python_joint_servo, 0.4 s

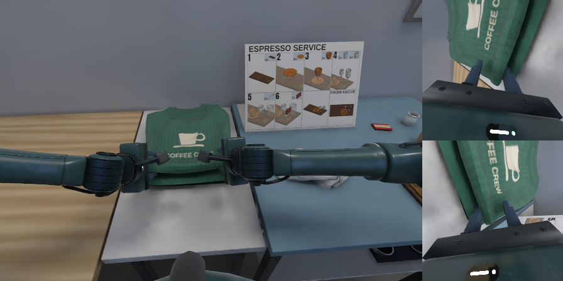R joints 70 38 -94 114 -156 65 -4, 515 -76 74, 70 19 -69, 70 3 71, 44. L joints 93 41 -120 117 -155 52 13, 514 123 75, 69 -20 -70, -71 1 -71, 44. Torso joints 400. Base. Head -5 42. Camera 113 -7 514, 74 -7 -67, -9 -100 0
right.servo_j([1.226, 0.657, -1.640, 1.987, -2.726, 1.133, -0.076])
right.gripper.move(0.044)
left.servo_j([1.619, 0.721, -2.102, 2.039, -2.707, 0.911, 0.221])
left.gripper.move(0.044)
torso.move(0.400)
base.move(0.000, 0.000, 0.000)
head.move(-0.089, 0.733)

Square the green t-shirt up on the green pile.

right.servo_j([1.238, 0.671, -1.656, 2.046, -2.709, 1.168, -0.050])
left.servo_j([1.650, 0.728, -2.130, 2.100, -2.698, 0.942, 0.251])
torso.move(0.398)
